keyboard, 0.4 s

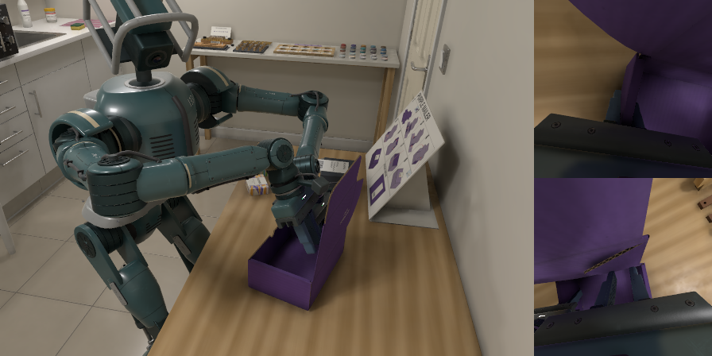R 105 557 696, 41 89 -21, -46 1 -89, 24. L 158 687 868, 29 94 -17, -48 -1 -88, 9. Base. Camera 706, 1 50 87, 100 -1 0

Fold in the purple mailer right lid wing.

R> d1 s1 L> x9
